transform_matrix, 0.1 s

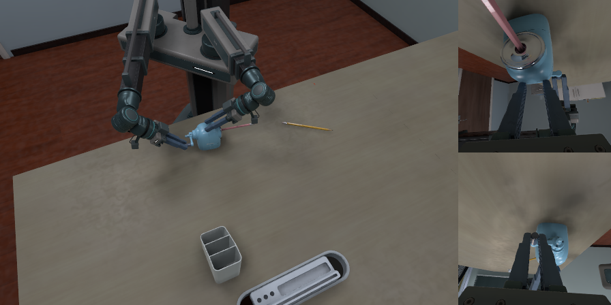R 529 265 74, -41 53 -74, -78 -62 -1, 12. L 431 319 106, 38 -70 -60, 88 47 0, 27. Camera 1070 695 958, -53 -24 -81, -42 91 0
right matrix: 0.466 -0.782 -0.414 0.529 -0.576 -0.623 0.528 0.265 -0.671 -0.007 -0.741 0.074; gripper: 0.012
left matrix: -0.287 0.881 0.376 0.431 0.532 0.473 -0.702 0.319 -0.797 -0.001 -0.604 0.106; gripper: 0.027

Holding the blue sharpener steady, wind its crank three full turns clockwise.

right matrix: 0.461 -0.782 -0.419 0.529 -0.572 -0.623 0.533 0.265 -0.678 -0.006 -0.735 0.075; gripper: 0.000
left matrix: -0.297 0.883 0.365 0.430 0.544 0.470 -0.695 0.318 -0.785 -0.007 -0.620 0.102; gripper: 0.025
